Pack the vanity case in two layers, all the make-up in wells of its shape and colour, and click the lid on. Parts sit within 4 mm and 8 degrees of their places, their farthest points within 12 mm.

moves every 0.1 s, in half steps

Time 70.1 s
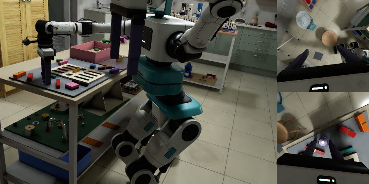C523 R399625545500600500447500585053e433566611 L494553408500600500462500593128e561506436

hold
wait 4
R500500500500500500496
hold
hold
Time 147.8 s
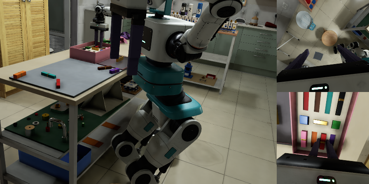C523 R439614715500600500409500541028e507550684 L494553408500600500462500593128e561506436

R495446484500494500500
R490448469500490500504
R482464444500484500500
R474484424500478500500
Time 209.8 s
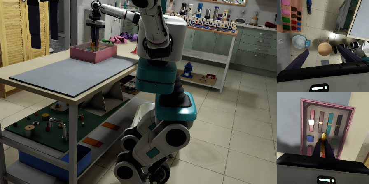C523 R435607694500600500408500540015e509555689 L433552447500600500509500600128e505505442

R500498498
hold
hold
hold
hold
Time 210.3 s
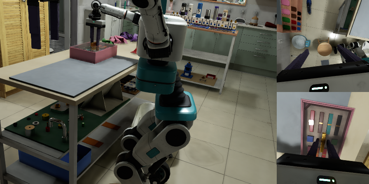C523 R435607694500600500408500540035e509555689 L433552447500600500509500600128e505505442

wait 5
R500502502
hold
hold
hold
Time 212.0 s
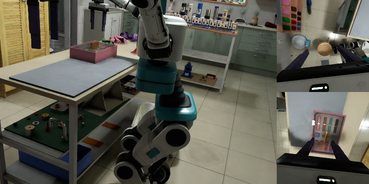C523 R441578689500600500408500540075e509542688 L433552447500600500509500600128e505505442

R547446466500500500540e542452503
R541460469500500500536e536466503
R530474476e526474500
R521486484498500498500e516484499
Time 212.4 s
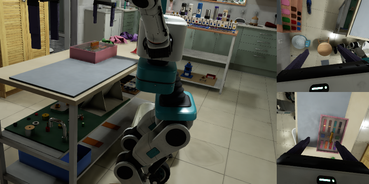C523 R450569683499600501408499540115e518534689 L433553447500600500508500600128e505505442

R511492493e506492498
R502498498
hold
hold
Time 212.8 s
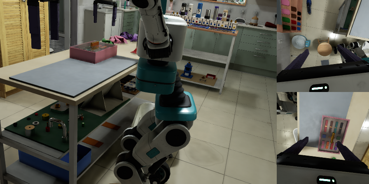C523 R451568682500600500408500540128e518533688 L433553447500600500509500600128e505506442

R500500500
hold
hold
hold
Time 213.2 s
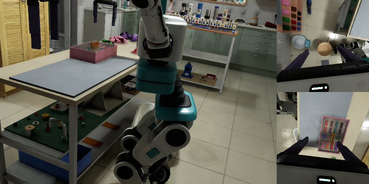C523 R451568682500600500408500540128e518533688 L433552447500600500509500600128e505506442

hold
hold
hold
hold
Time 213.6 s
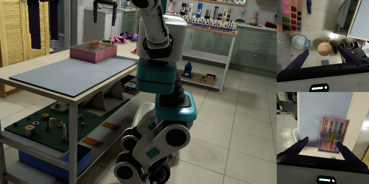C523 R451568682500600500408500540128e518533688 L433552447500600500509500600128e505506442

done
